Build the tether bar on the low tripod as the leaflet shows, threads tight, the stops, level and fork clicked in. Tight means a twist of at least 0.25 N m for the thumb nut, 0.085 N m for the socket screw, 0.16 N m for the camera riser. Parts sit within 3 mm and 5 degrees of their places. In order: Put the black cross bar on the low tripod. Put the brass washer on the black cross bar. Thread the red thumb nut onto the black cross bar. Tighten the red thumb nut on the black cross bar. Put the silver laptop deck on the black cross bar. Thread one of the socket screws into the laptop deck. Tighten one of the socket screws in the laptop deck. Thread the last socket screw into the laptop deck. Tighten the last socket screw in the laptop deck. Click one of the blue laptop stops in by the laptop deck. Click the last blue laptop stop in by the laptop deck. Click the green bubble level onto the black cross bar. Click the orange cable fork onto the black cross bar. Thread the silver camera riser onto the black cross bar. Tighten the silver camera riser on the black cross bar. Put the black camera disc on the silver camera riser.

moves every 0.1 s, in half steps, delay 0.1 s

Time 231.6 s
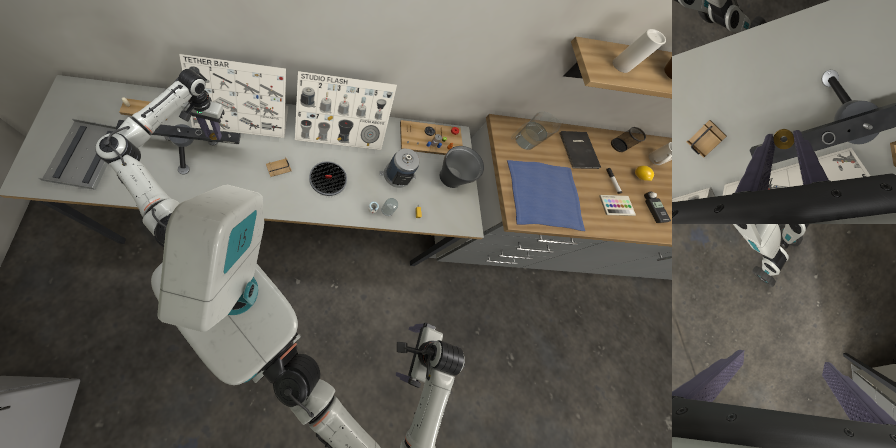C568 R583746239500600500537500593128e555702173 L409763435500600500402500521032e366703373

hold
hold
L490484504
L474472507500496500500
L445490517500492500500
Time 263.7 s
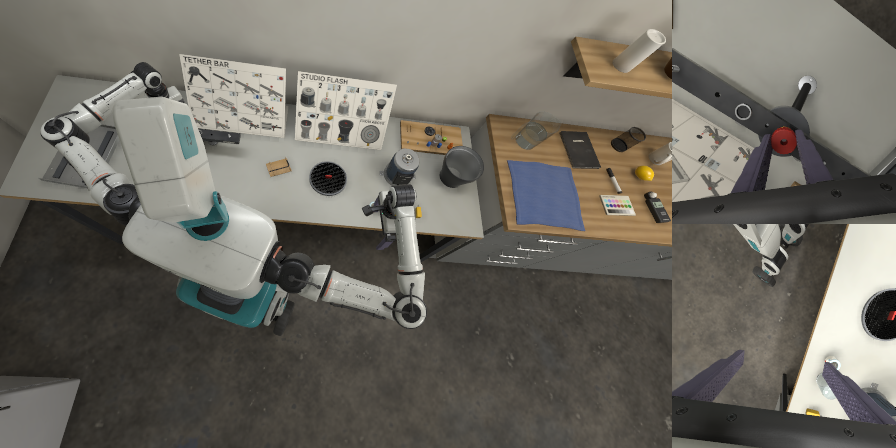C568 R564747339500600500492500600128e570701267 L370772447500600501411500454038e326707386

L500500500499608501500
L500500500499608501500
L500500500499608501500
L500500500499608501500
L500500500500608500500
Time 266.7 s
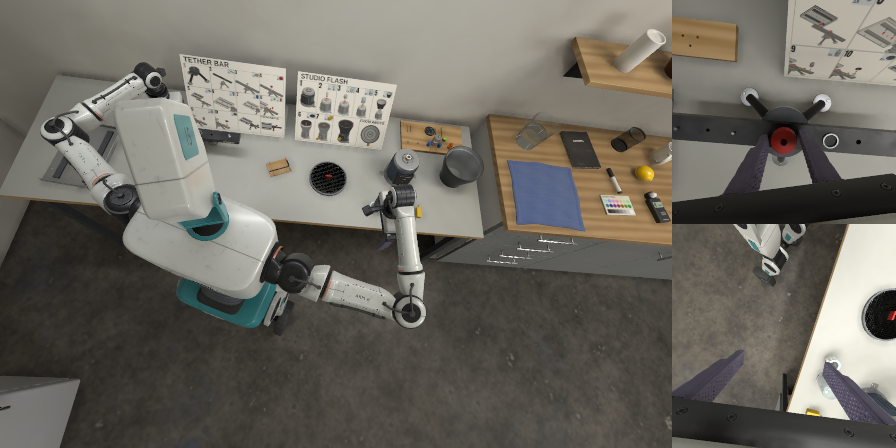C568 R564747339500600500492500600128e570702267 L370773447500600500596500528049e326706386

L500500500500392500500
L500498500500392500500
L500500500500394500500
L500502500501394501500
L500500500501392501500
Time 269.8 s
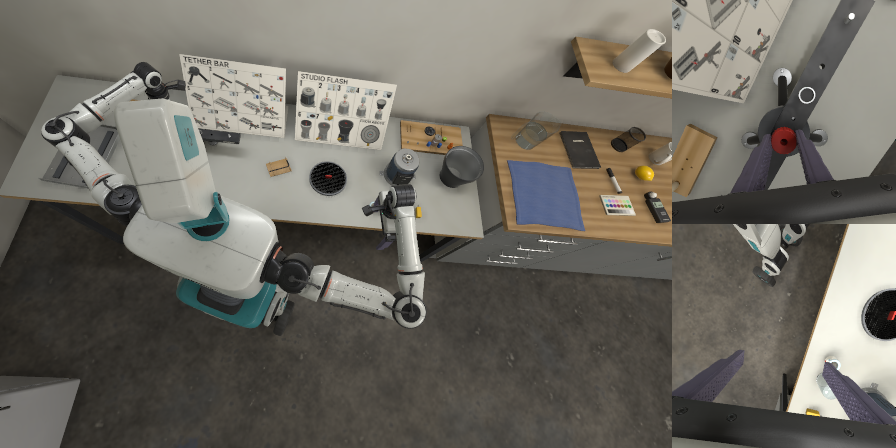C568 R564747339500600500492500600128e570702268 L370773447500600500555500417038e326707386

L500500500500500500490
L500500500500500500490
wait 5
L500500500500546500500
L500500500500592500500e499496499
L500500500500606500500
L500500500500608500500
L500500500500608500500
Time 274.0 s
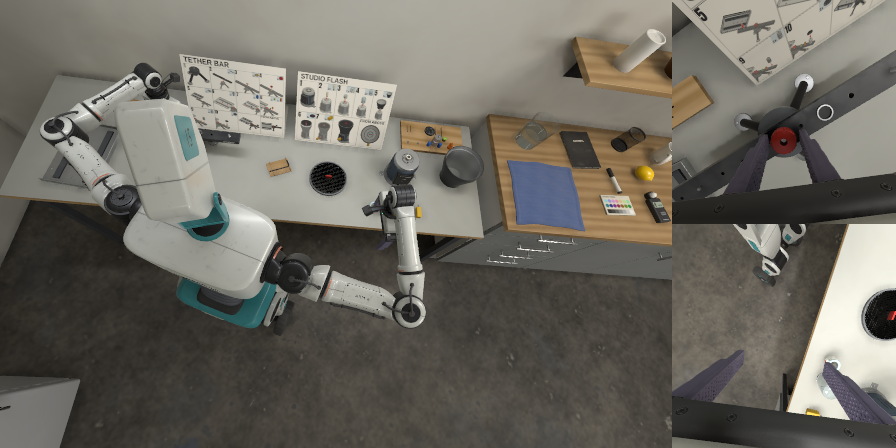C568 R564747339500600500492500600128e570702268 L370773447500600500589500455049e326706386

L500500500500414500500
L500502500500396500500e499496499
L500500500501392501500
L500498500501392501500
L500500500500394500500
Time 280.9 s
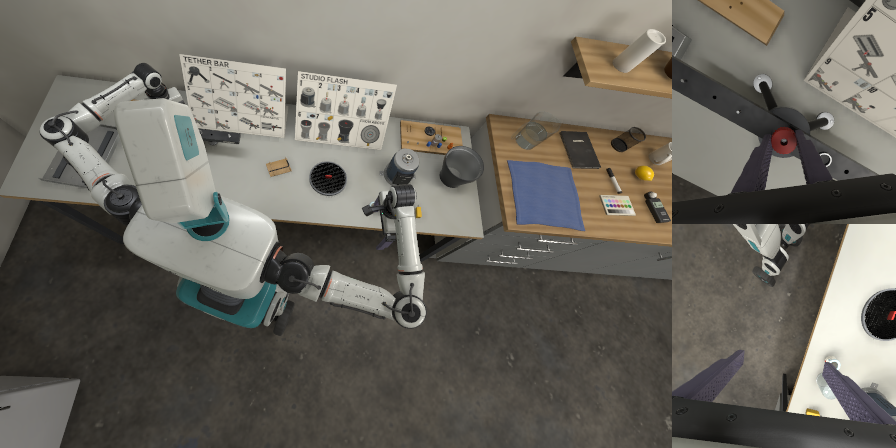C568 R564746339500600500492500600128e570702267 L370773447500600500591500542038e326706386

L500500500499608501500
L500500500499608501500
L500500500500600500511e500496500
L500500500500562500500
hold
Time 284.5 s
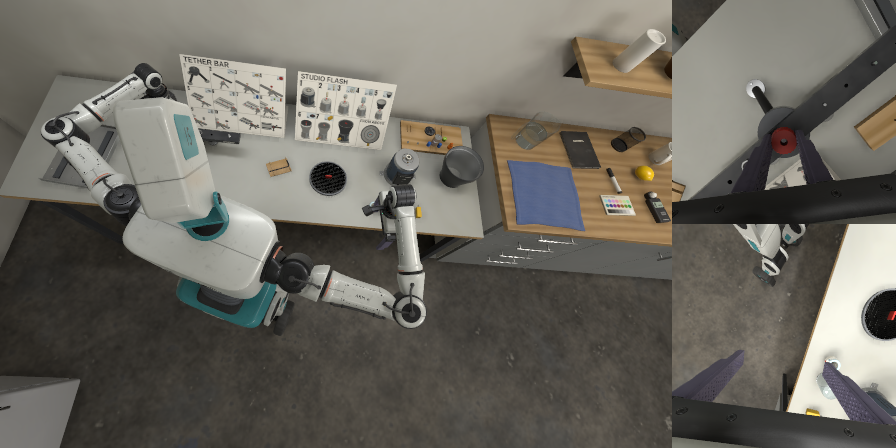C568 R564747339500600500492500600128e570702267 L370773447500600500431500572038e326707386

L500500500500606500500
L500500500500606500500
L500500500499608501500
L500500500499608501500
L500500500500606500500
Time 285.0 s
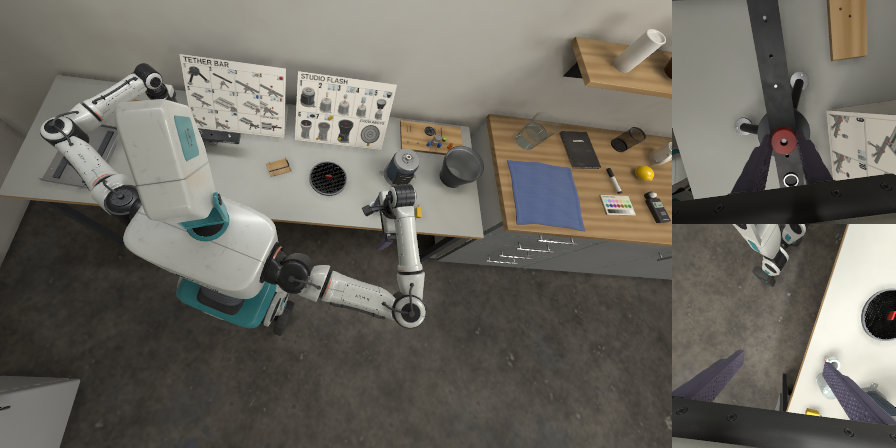C568 R564746339500600500492500600128e570702268 L370773447500600500525500597038e326706386

L500500500499606501500
L500500500499608501500e501494501
L500500500499608501500
L500500500499606501500
L500500500499606501500
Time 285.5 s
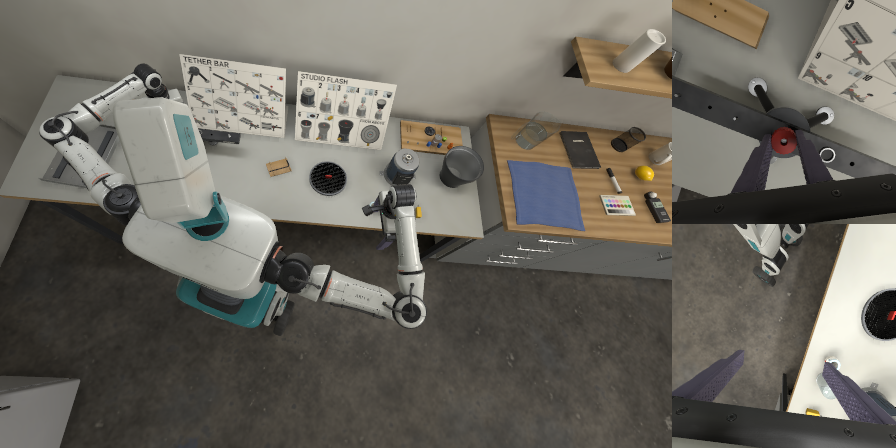C568 R564747339500600500492500600128e570702267 L370773447500600500596500530038e326706386

L500500500499600501500
L500500500499564501500
L500500500501526501500
L500500500500510500500
hold
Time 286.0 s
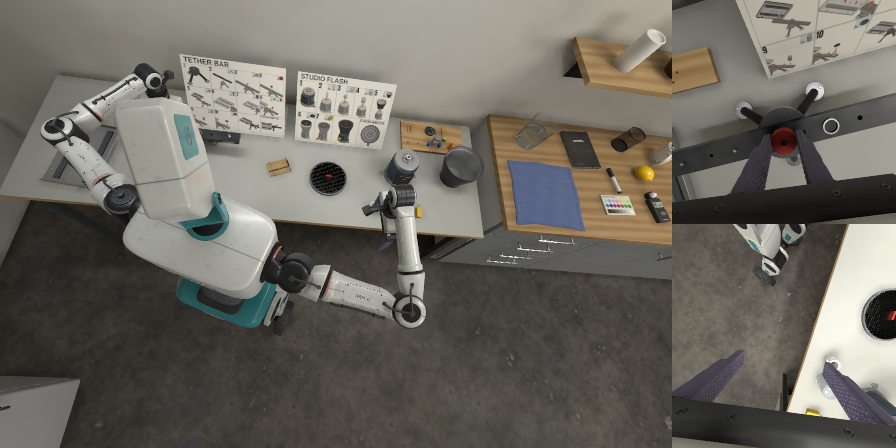C568 R564747339500600500492500600128e570702267 L370773447500600500599500484039e326706386

hold
L500500500500504500511
hold
hold
hold
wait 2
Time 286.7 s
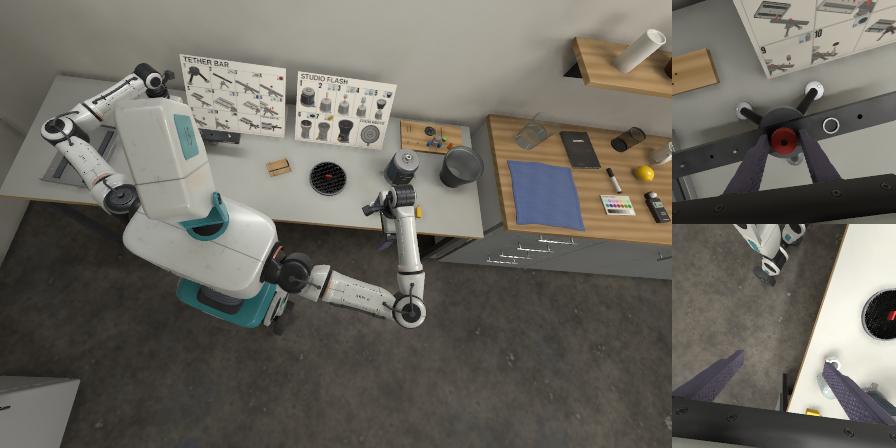C568 R564747339500600500492500600128e570702267 L370773447500600500598500482050e326706386

hold
hold
L499478499
L493458498500494500500
L473462494500472500500
L450480488500448500500
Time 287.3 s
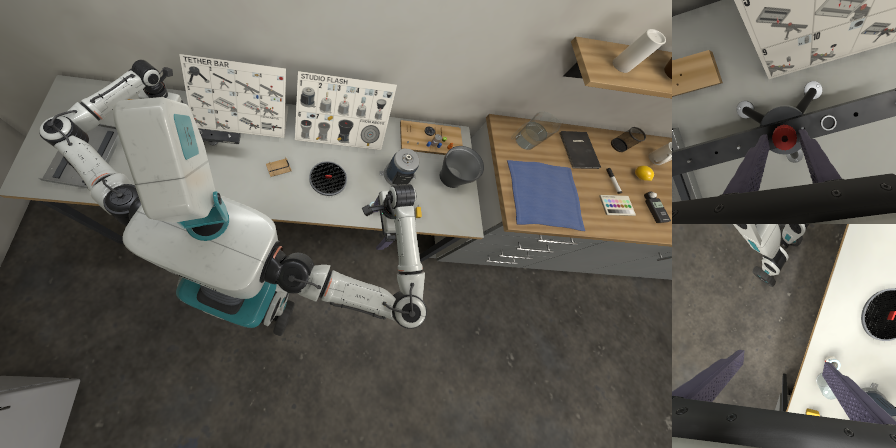C568 R564747339500600500492500600128e570702267 L368768447500600500599500486050e325705384

L437494486500436500500
L436502485500434500500
L436506485500432500500
L436506485500432500500
L436506485500432500500
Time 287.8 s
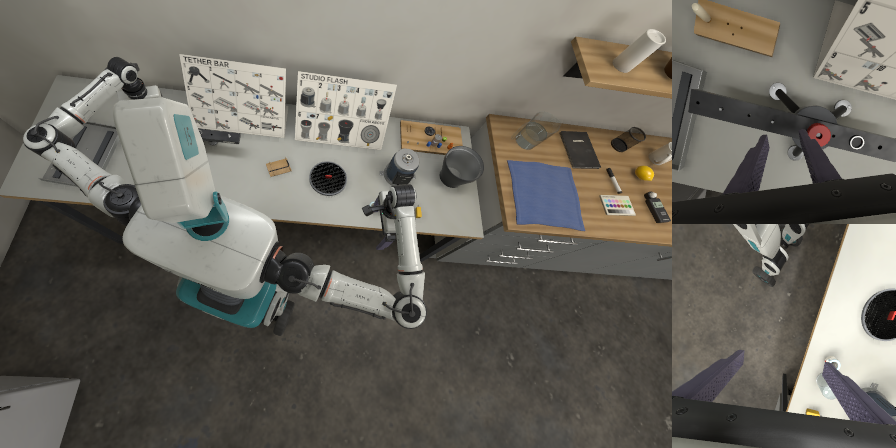C568 R564747339500600500492500600128e570702267 L353767444500600500591500541050e319705377

L434506486499432501500
L434506486499434501500
L436506485500434500500
L436506485500432500500
L434506486500432500500
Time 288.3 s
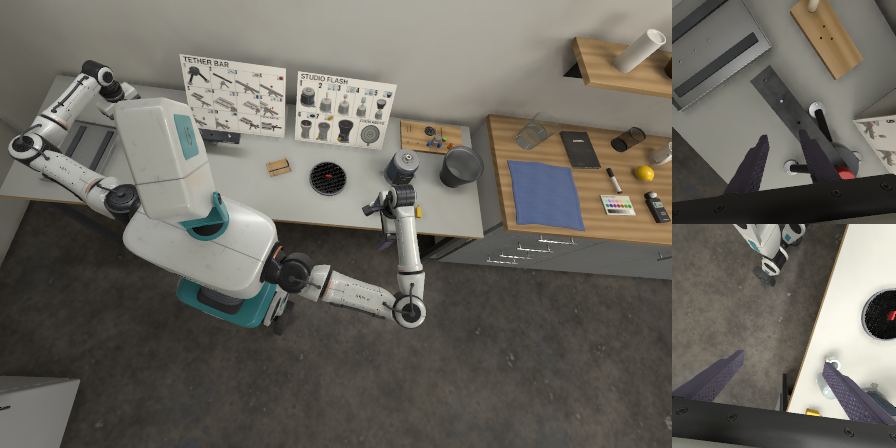C568 R564747339500600500492500600128e570702267 L333769439500600500542500591050e313704366

L436506488500432500500
L437506486500434500500
L436506485499434501500
L433506485500432503500
L434506486501432501500
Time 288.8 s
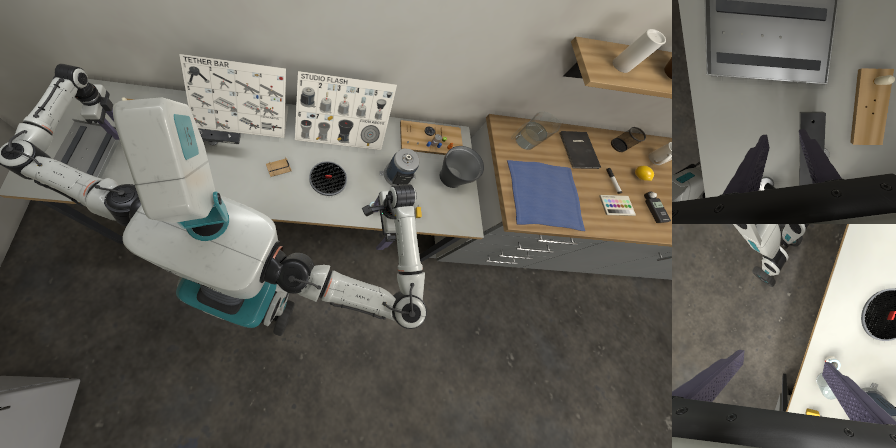C568 R564747339500600500492500600128e570702267 L315770436500600499478501598050e310702361

L436506485500432500497e494502487
L436506485500434500500e496504493
L437506486500434500500e496502496
L437504486501432501495e497500497
L434506486500432503500e499500501
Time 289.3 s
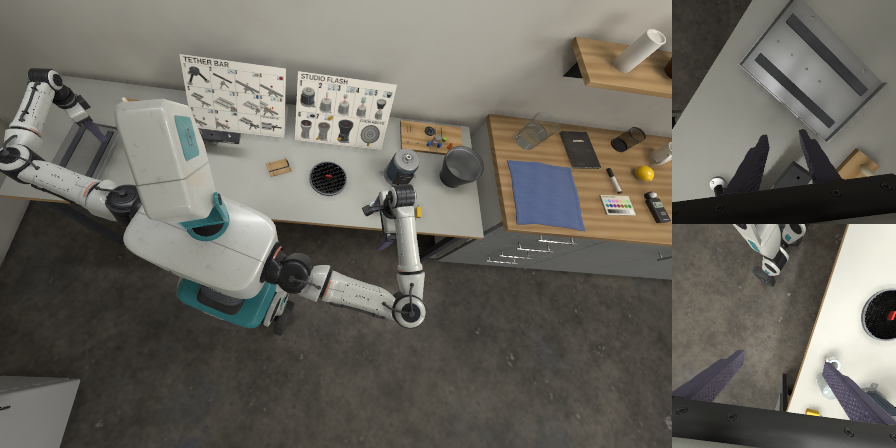C568 R564746339500600500492500600128e570702268 L297772432501600500423501564045e309703358

L433516485499434501500e500502506
L438530488500438500500
L457556490501454501500
L478576496501476501500
L490570498500490500497
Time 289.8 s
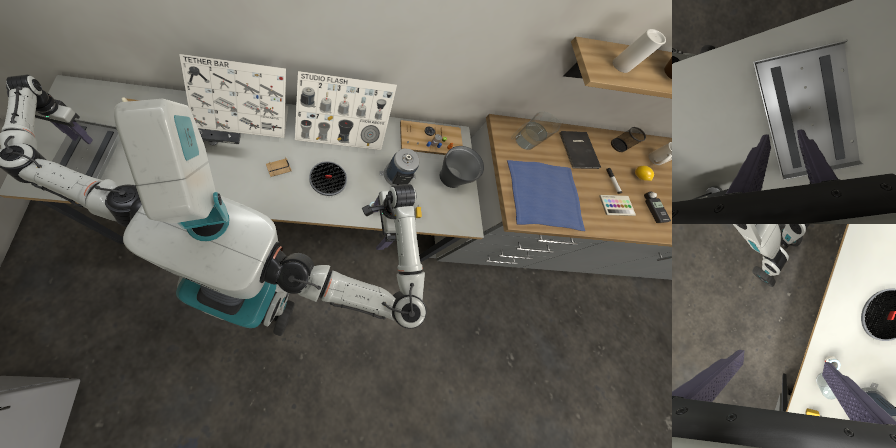C568 R564747339500600500492500600128e570702268 L282779429500600500402500517045e310703360

L497550500
L500524500
L500506500
hold
hold
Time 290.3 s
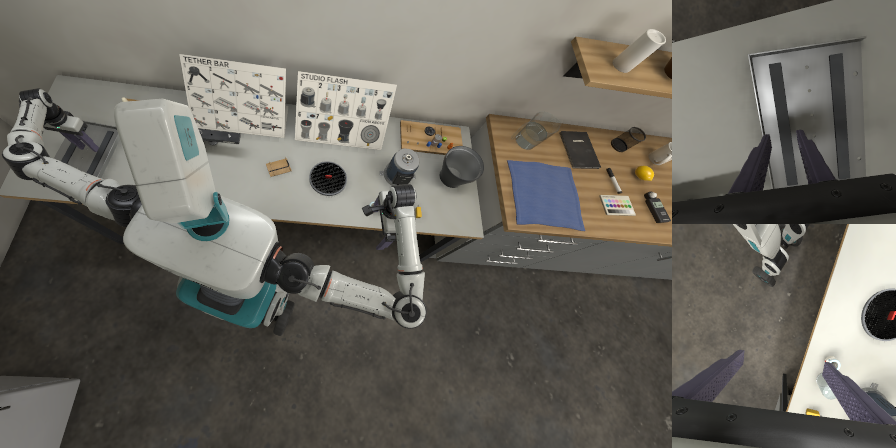C568 R564747339500600500492500600128e570702267 L281791429500600500401500513042e311705363

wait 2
L500522500
L499544501
L499552501
L500550503
L500546500
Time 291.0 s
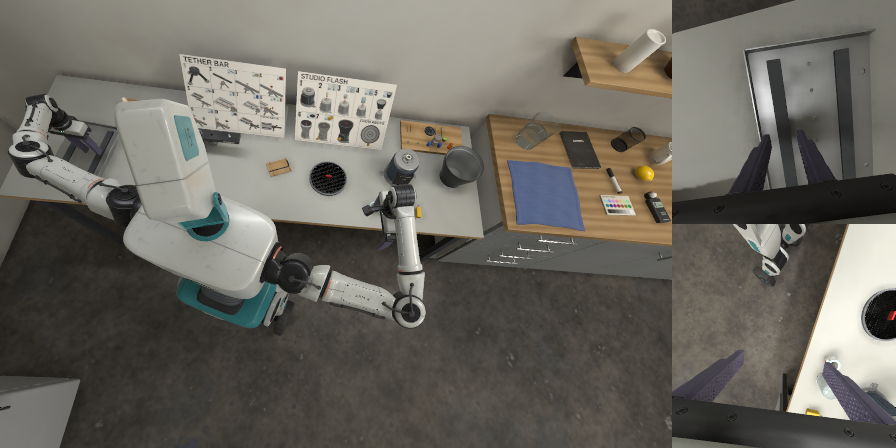C568 R564747339500600500492500600128e570702268 L281798429501600500401501513042e312707366

L500538500
L500522500
hold
hold
L500502500499500501460
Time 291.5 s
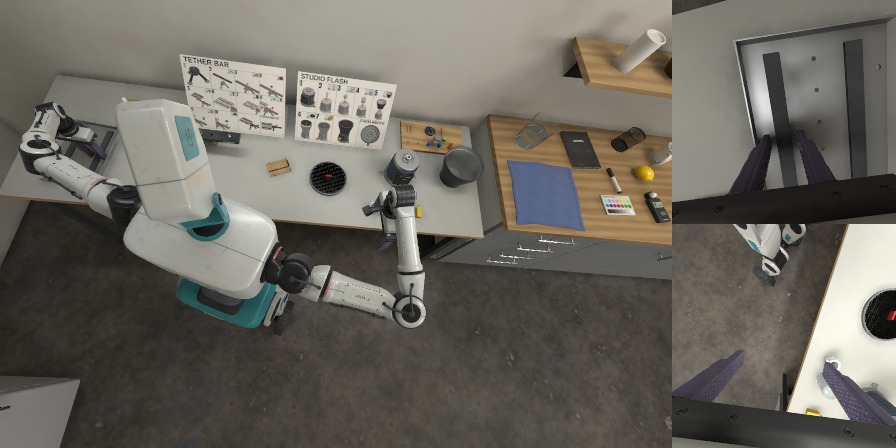C568 R564747339500600500492500600128e570702268 L281806429500600500401500513041e314710369

hold
hold
hold
hold
hold
hold
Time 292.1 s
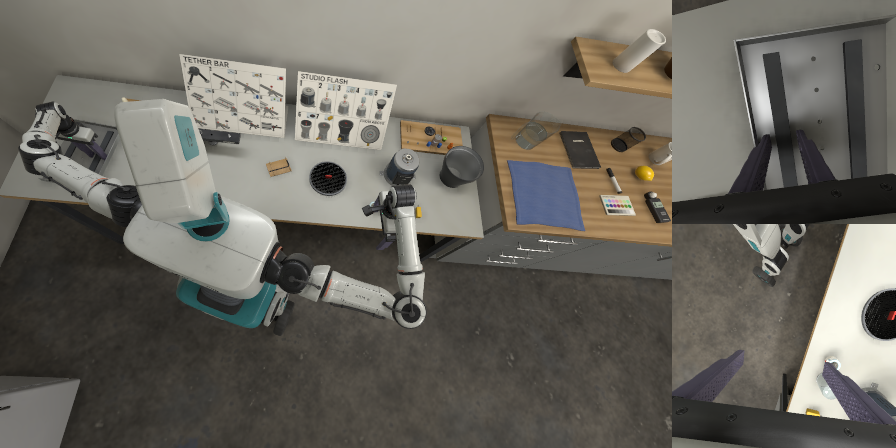C568 R564747339500600500492500600128e570702268 L281806429500600500401500513041e314710369

hold
hold
hold
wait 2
L500478500
L500450500
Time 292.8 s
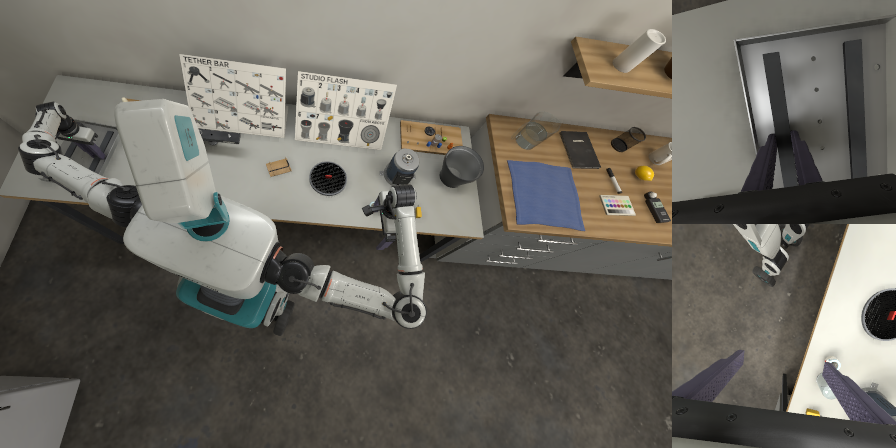C568 R564747339500600500492500600128e570702268 L281806429500600500401500513024e314710369

L497416500501500501500
L499390501
L507386507501490501500
L516398515501480501500
L523422523501474501500
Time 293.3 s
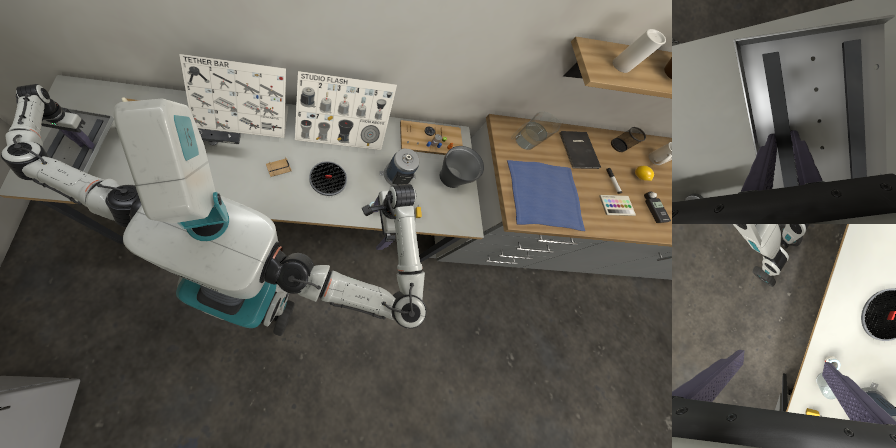C568 R564746339500600500492500600128e570702268 L282782430500600499400500508024e311704362

L527444527503468500500
L531464529503466500500
L531474529501466501500
L531480529500466503500
L531486529500464503500
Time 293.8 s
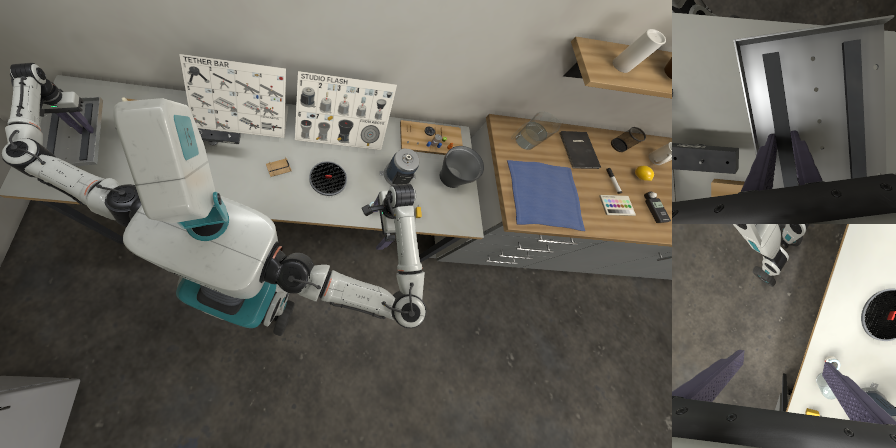C568 R564746339500600500492500600128e570702268 L290770438501600500403501475024e313704366

L530488527500464503500
L531490526500466503500
L531490526500468503500
L531490526499466501500
L530492527499466501500
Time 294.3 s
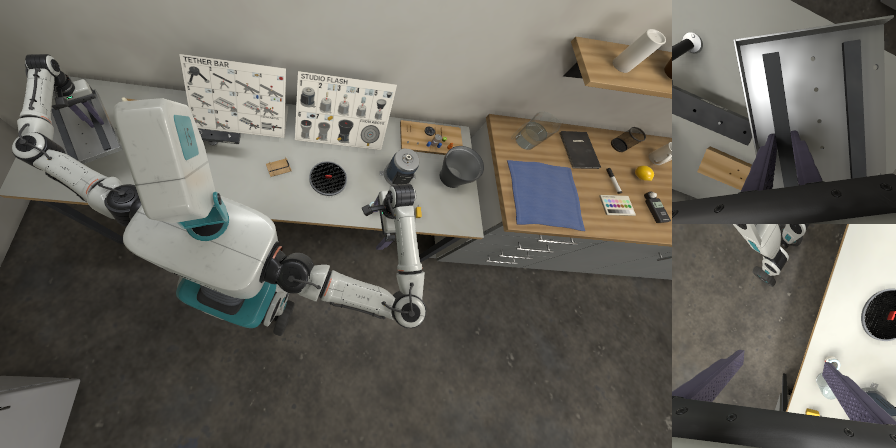C568 R564746339500600500492500600128e570702268 L298769445500600500417500444024e316705373

L530492527500466503500
L531490526500466503500
L531490526499466501500e516494524
L531492526499466501500
L528490526499466501500
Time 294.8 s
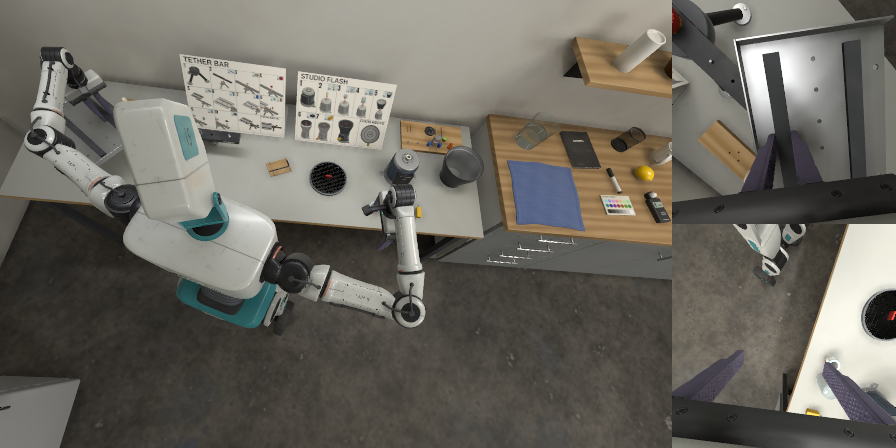C568 R564746339500600500492500600128e570702268 L306768452500600500439500421024e320705378

L530490524499466501500
L531490526499464501500
L531492526499464501500
L531492526499466501500
L530492524499468501500
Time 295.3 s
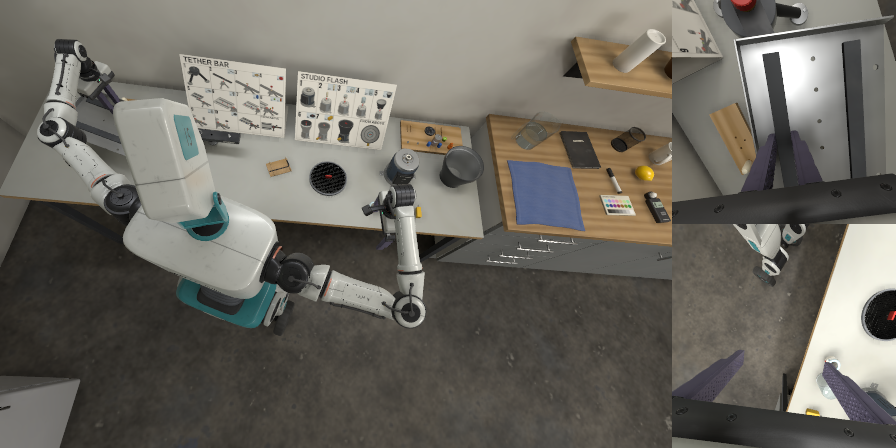C568 R564747339500600500492500600128e570702267 L315767460500600500474500403024e327706387

L528496523499470501500
L519510515499478501500
L511524506497490500500
L503518500
L500502497497500500500
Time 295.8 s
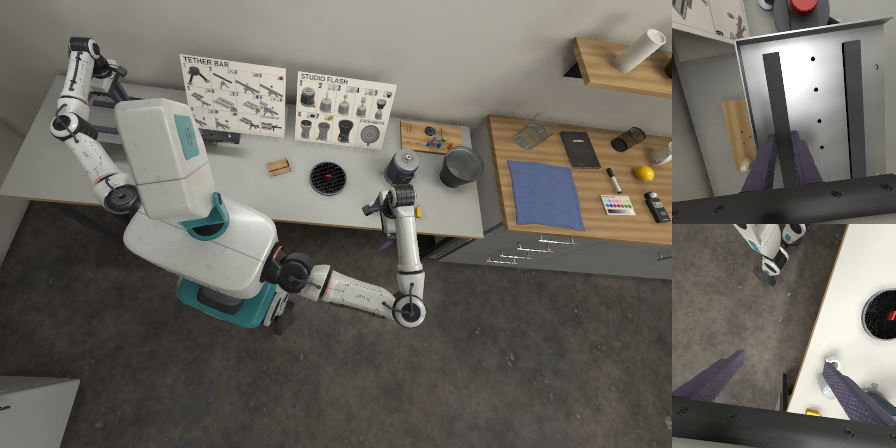C568 R564746339500600500492500600128e570702267 L320770465500600500494500400024e331707391

hold
hold
hold
L502494496497498500500
L502496496
L500502497496500501500
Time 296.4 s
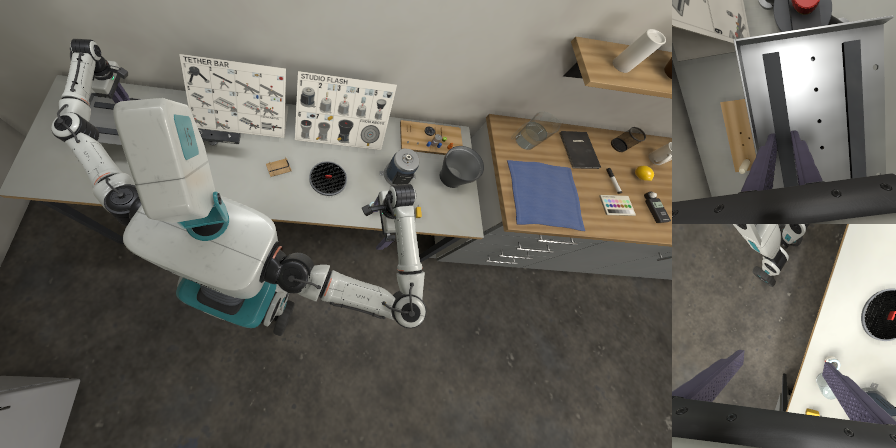C568 R564746339500600500492500600128e570702267 L320770465500600500495500400024e331707390

L500506497494500500500
L503506497
L503506497496500501500
L500506497496500501500
L500506497
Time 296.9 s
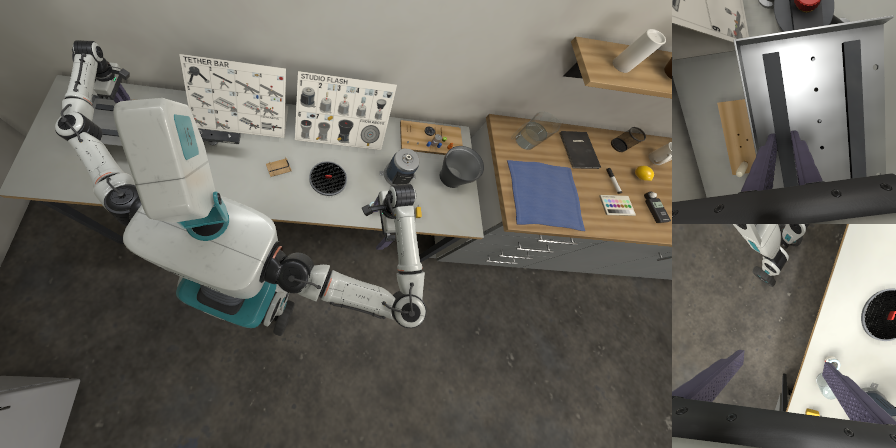C568 R564746339500600500492500600128e570702267 L320773465500600498495498400024e333708392

L500506500
hold
hold
L503500500503500500518
hold
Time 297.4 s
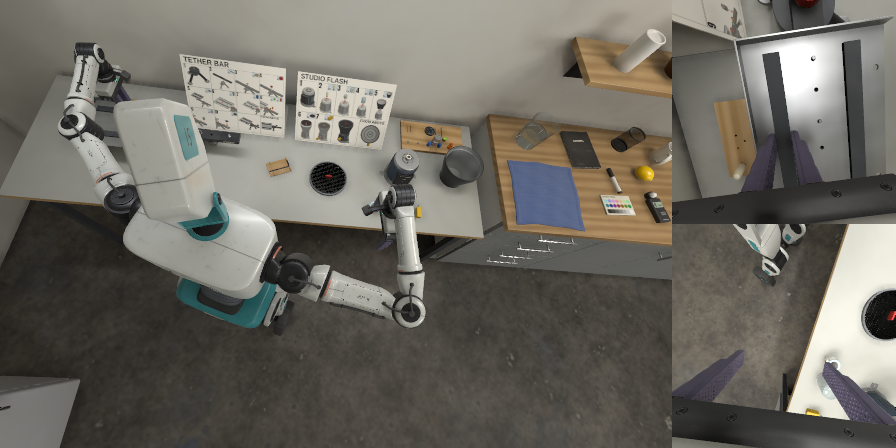C568 R564747339500600500492500600128e570702268 L320775465500600497495497400024e333709392

hold
hold
hold
hold
hold
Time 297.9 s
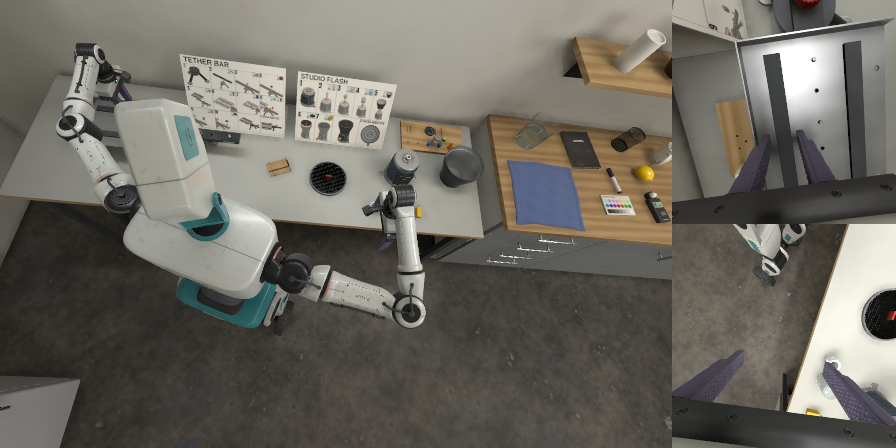C568 R564747339500600500492500600128e570702267 L321775465500600498495498400042e333709392

hold
L500478497
L507456493500504500488
L535450485500518500500
Re501500501 L560458474503532500482e464486465
L557472471503532500500e465490464
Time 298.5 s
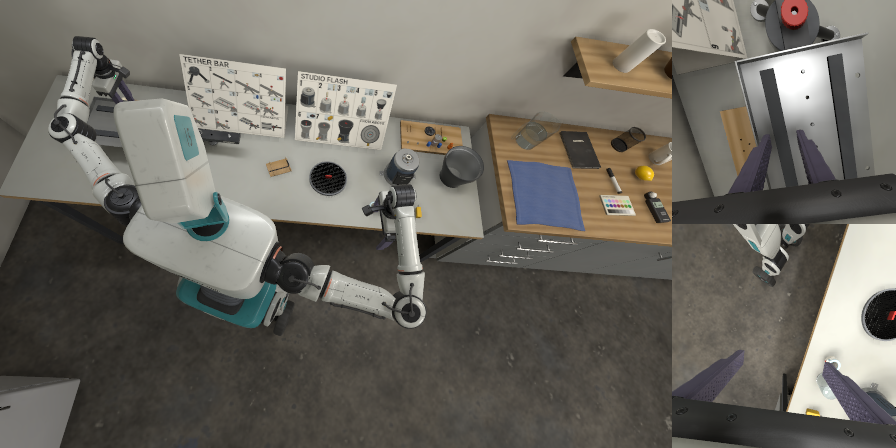C568 R564747339500600500492500600128e570702268 L328765461499600500482500402024e327706387

L541482477501524499500e480494480
L523492490
L509498498499504499500
L501502499
hold
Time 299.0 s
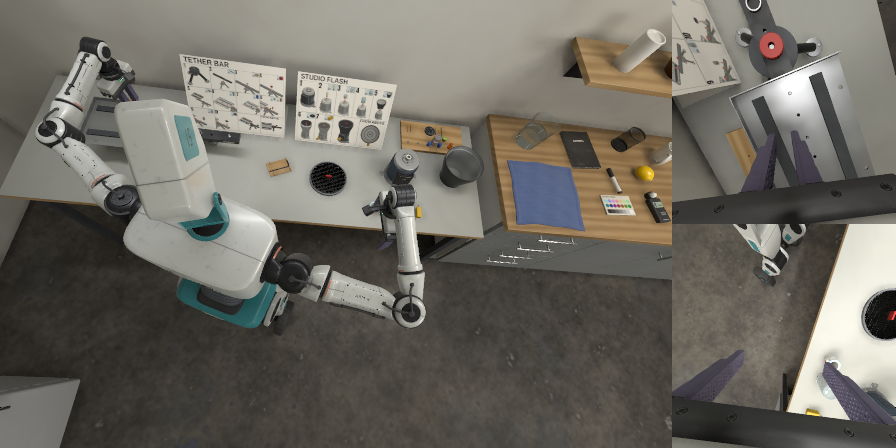C568 R564747339500600500492500600128e570702268 L333763458500600500471500404024e325705384

B499500499
B492500491
B480500477
R500498494 L500496497 B467501461
L502494496 B455502448
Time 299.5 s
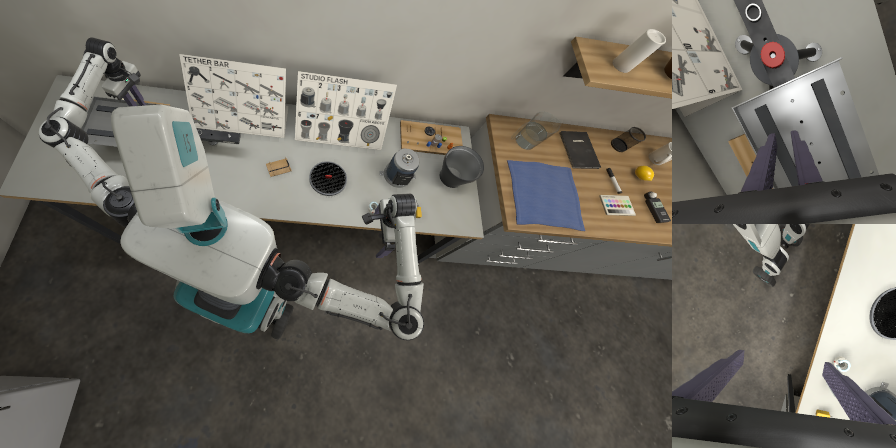C568 R564747323500600500498500600128e564702251 L341763457500600500465500406024e328705384

L501498499 B446503438
R499500496 L500500500 B442504433
L500500500 B442504432
B445503436
R500500503 B452503444
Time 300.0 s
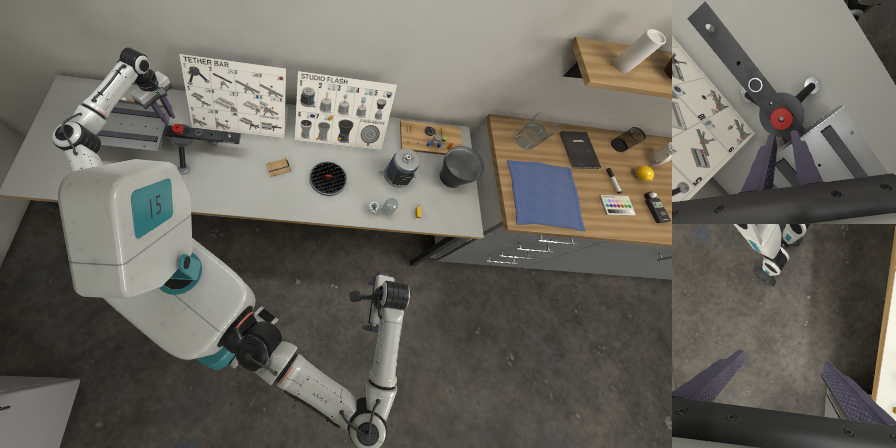C568 R553747268500600500521500598128e541703203 L367763449500600500445500417024e336705382

B461502455
L499502501 B474501469
R501500504 L499502501 B488500485
R504500507 L497502503 B501500494
B510500493
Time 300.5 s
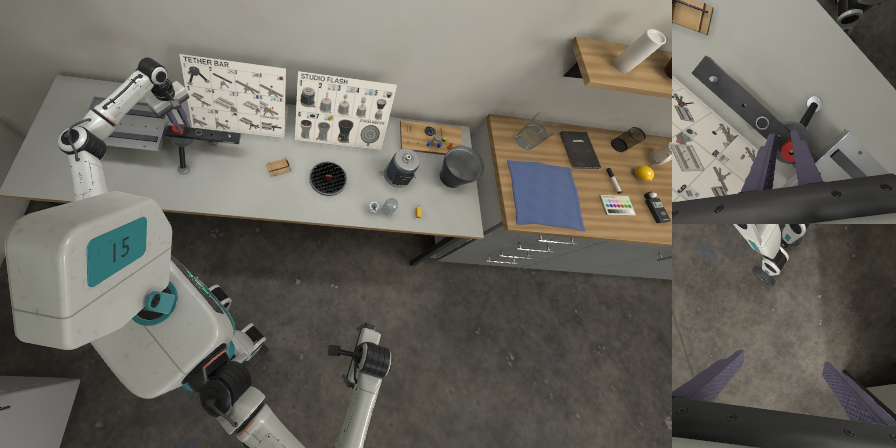C568 R541746239501600501533499594128e517702172 L379762442500600500435500424024e341705378

B518500487
L503500500 B526499480
R501502499 B533499473
L504502502 B540499468
L504502502 B547499463
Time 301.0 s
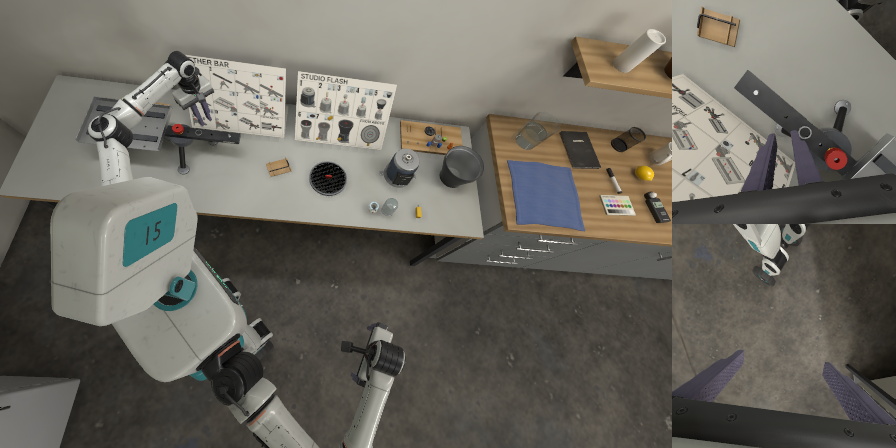C568 R551746239500600500541500591128e522702174 L407762455500600500429500430024e363705395

B552498458
B557497454
R500502497 B562497451
B565497448
B567497446
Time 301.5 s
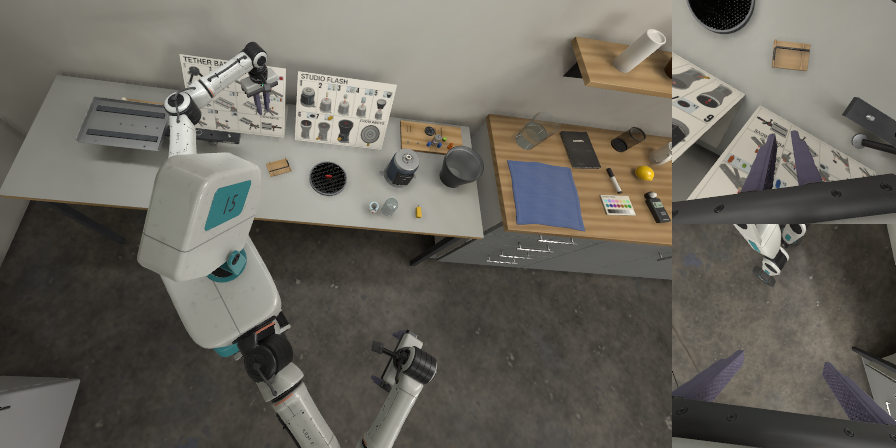C568 R570746235500600500557500582128e529702176 L468763473500600500417500444024e414705422

B569496445
L501498499 B569496445
B569496445
B567497446
R500500500 B564497449
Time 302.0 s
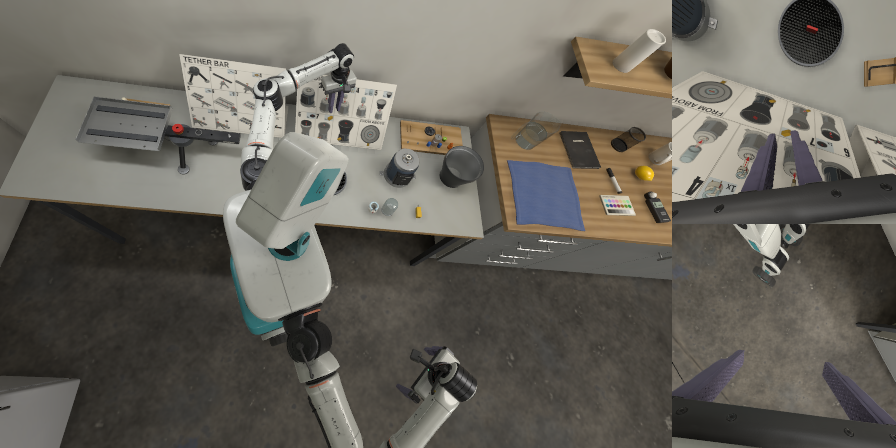C568 R592747225500600500573500569128e539702176 L542763480500600500407500463024e479705441

B560497452
B556498455
B551498459
L497500500 B545498464
B539499469
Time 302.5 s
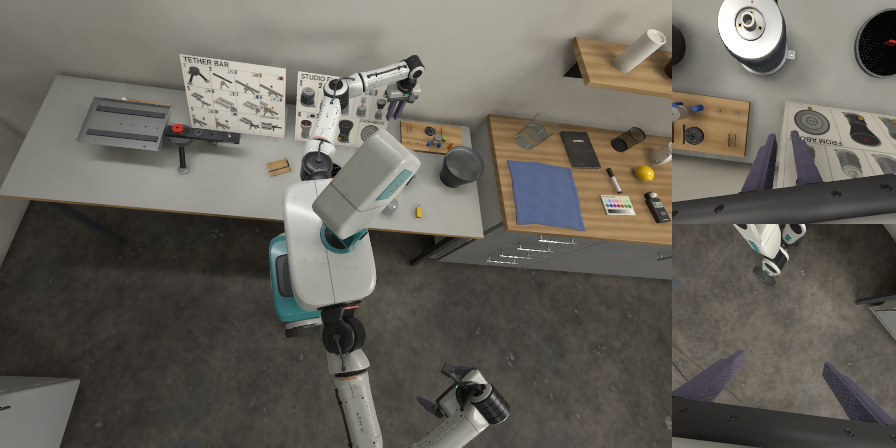C568 R606747215500600500582500557128e545702175 L596763475500600500403500478024e523705446

B531500475
R499498501 L499500501 B523500481
R499498501 B515500488
L496498501 B508500494
R500500500
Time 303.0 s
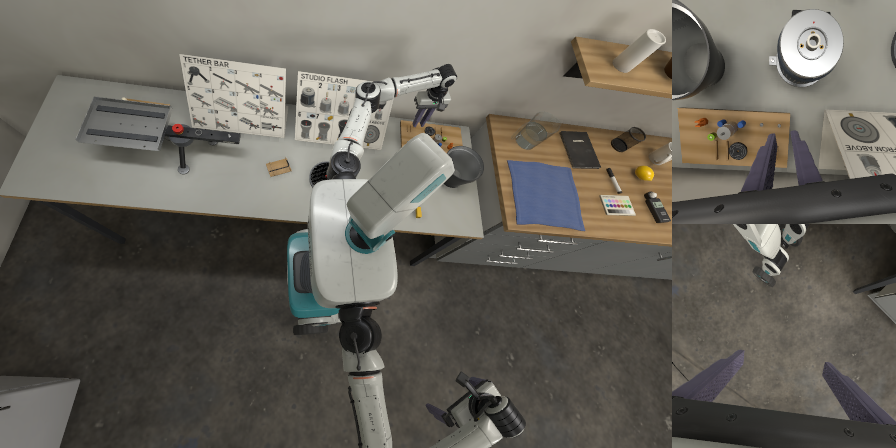C568 R612747210500600500587500550128e550702174 L622763469500600500401500485024e551705446

hold
hold
hold
L506518510500488500500
L511538522500478500500
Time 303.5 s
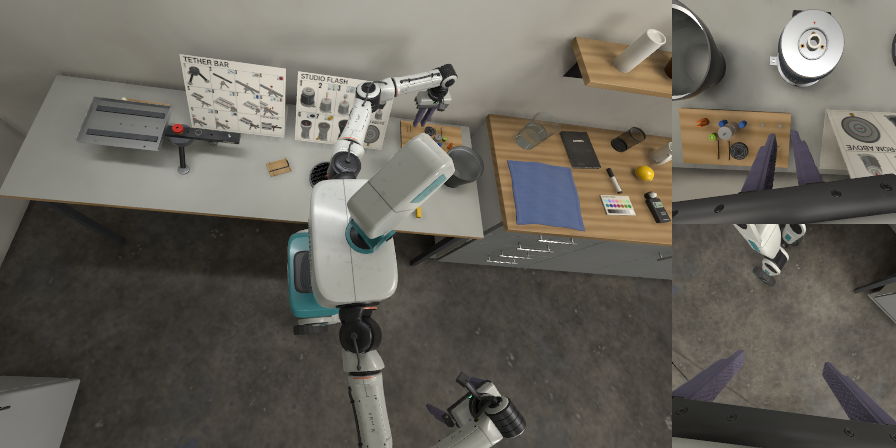C568 R612747210500600500587500550128e550702174 L622764470500600500402500481024e551705445

L513560526500474500500
L510578523500476500500
L506586513500486500500
L504584504
L501568501
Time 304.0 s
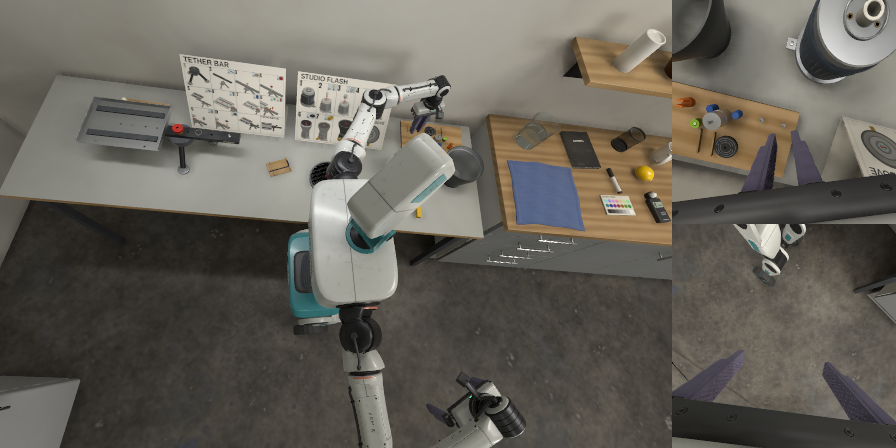C568 R612747210500600500587500550128e550702174 L624783475499600499406499466024e556710444

L500546500
L500522500
hold
hold
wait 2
L500514500
